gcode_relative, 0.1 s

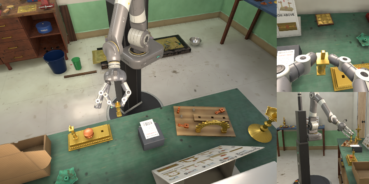R 389 -413 263, 65 -43 -62, -54 -84 2, 20, tips 0 -24 175, 30 99 175, 0 20 177, -30 94 176. Base. Camera 911 -705 960, -53 44 -72, 64 77 -1

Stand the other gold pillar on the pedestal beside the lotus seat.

G91 G1 X-14.2 Y-22.2 Z-1.7 A-0.8 B-1.2 C1.0 S5.2
